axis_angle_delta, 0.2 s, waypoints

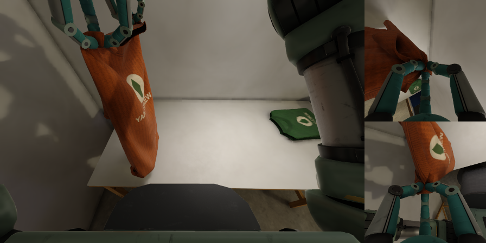R 358 149 1474, 31 42 -85, -74 -45 -49, 5, tips 0 -12 145, 8 3 142, -10 5 143. L 585 151 1469, 50 -7 -86, 77 50 40, 3, tips 0 10 144, 8 -4 143, -7 -4 143. Base. Head 0 48. Camera 106 2 1539, 67 0 -75, 0 -100 0

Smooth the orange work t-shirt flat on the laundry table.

right position: 0.1 2.4 -0.2; rotation: 0.97 0.03 0.25 2.0; gripper: 0.6; thumb: 0.0 1.9 -1.1; index: -2.0 -1.0 -1.4; middle: 2.1 -1.1 -1.5
left position: 0.1 2.3 -0.5; rotation: 0.88 0.03 0.47 2.2; gripper: 1.0; thumb: 0.0 -1.7 -1.0; index: -2.2 1.2 -1.6; middle: 2.2 1.2 -1.6
base: 0.0 0.0 0.0
head: -0.1 0.0
